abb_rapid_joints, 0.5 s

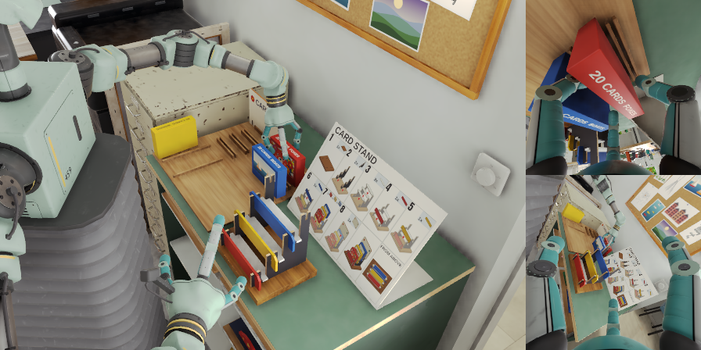R joints 23 55 -2 103 164 -93 43, 422 -250 366, 8 99 -11, 97 -5 26, 142, tips 0 -82 147, 71 41 147, -71 41 147. L joints 73 58 -86 71 120 -74 -117, 570 409 106, 19 -28 -94, 83 56 0, 71, tips 0 44 147, 38 -22 146, -38 -22 146. Torso joints 452. Base. Camera 527 -798 1017, -2 76 -64, 100 3 1
T_ROB_R: MoveAbsJ [22.9,55.4,-2.0,103.0,164.3,-92.7,43.2], vmax, fine, tool0;
T_ROB_R: g_MoveTo 142.1;
T_ROB_R: Set_thumb [0.0,-81.9,146.7];
T_ROB_R: Set_index [70.7,40.8,146.7];
T_ROB_R: Set_middle [-70.7,40.8,146.7];
T_ROB_L: MoveAbsJ [73.0,57.7,-85.9,70.9,120.3,-74.3,-117.0], vmax, fine, tool0;
T_ROB_L: g_MoveTo 71.4;
T_ROB_L: Set_thumb [0.0,43.8,146.6];
T_ROB_L: Set_index [37.9,-21.7,146.5];
T_ROB_L: Set_middle [-38.0,-21.6,146.2];
Set_torso [451.6];
Set_base [0.0,0.0,0.0];

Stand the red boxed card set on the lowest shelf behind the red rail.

T_ROB_R: Set_thumb [0.0,-81.8,146.7];
T_ROB_R: Set_middle [-70.7,40.8,146.8];
T_ROB_L: g_MoveTo 40.7;
T_ROB_L: Set_thumb [0.0,28.4,146.7];
T_ROB_L: Set_index [23.2,-13.2,146.6];
T_ROB_L: Set_middle [-23.6,-13.7,146.3];
Set_base [0.1,0.1,0.0];
